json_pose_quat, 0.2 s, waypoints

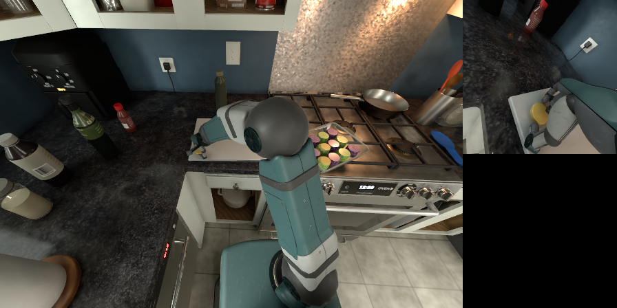R 543 324 923, 0 0 -100, 85 53 0, 31, tips 16 15 108, 16 78 108, 6 43 74. Base. Head 0 50. Camera 16 173 1539, 64 0 -77, 0 -100 0
{"arm": {"position": [0.543, 0.324, 0.923], "rotation": [0.001, -0.485, -0.874, -0.002], "gripper": 0.031, "thumb": [0.016, 0.015, 0.108], "index": [0.016, 0.078, 0.108], "middle": [0.006, 0.043, 0.074]}, "base": [0.000, 0.000, 0.000], "head": [0.002, 0.873]}

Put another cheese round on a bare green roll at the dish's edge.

{"arm": {"position": [0.543, 0.324, 0.920], "rotation": [0.001, -0.486, -0.874, -0.003], "gripper": 0.025, "thumb": [0.016, 0.020, 0.107], "index": [0.016, 0.075, 0.108]}}
